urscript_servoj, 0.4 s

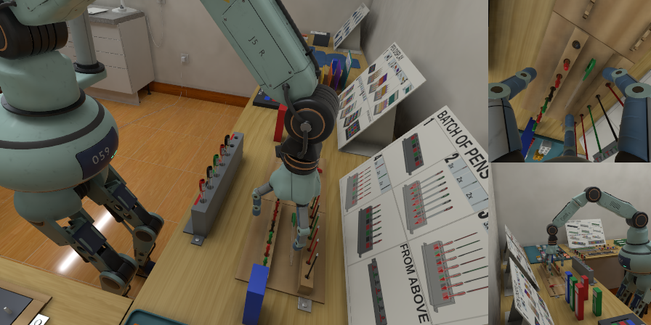R joints 8 50 79 2 44 -6, 575 -83 835, 0 0 -100, 100 -5 0, 112, tips 0 -64 146, 55 32 147, -55 32 147. Torso joints 287. Base. Camera 548 -459 1270, -15 77 -62, 97 24 6
servoj([0.1396, 0.8659, 1.3794, 0.0305, 0.7712, -0.1134])
rq_move(55)
set_thumb([0.000, -0.064, 0.146])
set_index([0.055, 0.032, 0.147])
set_middle([-0.055, 0.032, 0.147])
set_torso([0.287])
set_base([0.000, 0.000, 0.0000])

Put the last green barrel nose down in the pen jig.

servoj([0.1549, 0.9159, 1.3617, 0.0287, 0.7395, -0.0926])
rq_move(54)
set_index([0.056, 0.032, 0.147])
set_middle([-0.056, 0.032, 0.147])
